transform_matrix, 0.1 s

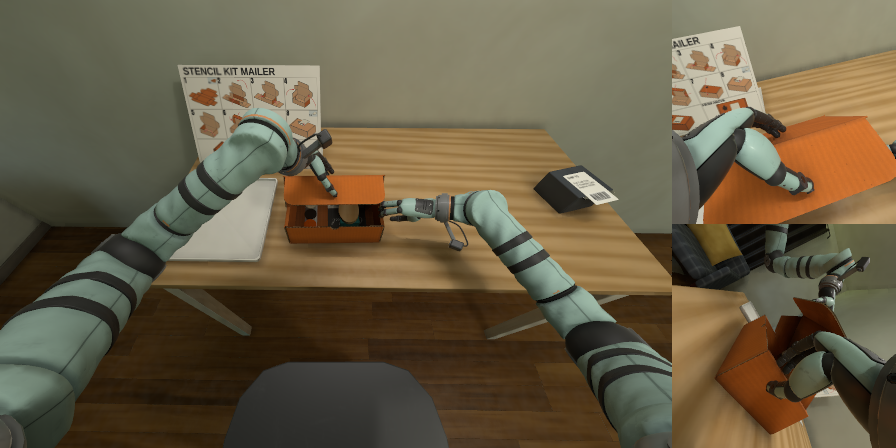R 511 -135 860, 34 50 -80, 2 84 54, 23, tips 12 23 105, 18 59 106, 3 57 105. L 526 10 970, -9 -56 -82, -97 -13 19, 72, tips 13 3 104, 17 -81 106, 3 -82 105. Base. Head 0 46. Camera 148 -1 1337, 58 0 -81, 0 -100 0
right matrix: -0.940 0.021 0.341 0.511 0.200 0.844 0.497 -0.135 -0.277 0.536 -0.798 0.860; gripper: 0.023; thumb: 0.012 0.023 0.105; index: 0.018 0.059 0.106; middle: 0.003 0.057 0.105
left matrix: 0.215 -0.973 -0.086 0.526 -0.817 -0.131 -0.562 0.010 0.536 0.191 -0.823 0.970; gripper: 0.072; thumb: 0.013 0.003 0.104; index: 0.017 -0.081 0.106; middle: 0.003 -0.082 0.105
base: 0.000 0.000 0.000
head: -0.001 0.803

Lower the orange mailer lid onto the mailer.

right matrix: -0.941 0.023 0.337 0.511 0.195 0.852 0.486 -0.134 -0.276 0.523 -0.806 0.853; gripper: 0.019; thumb: 0.013 0.023 0.105; index: 0.018 0.053 0.105; middle: 0.004 0.056 0.105
left matrix: 0.163 -0.987 -0.008 0.528 -0.817 -0.131 -0.562 0.013 0.553 0.098 -0.827 0.962; gripper: 0.071; thumb: 0.012 0.003 0.105; middle: 0.003 -0.080 0.105
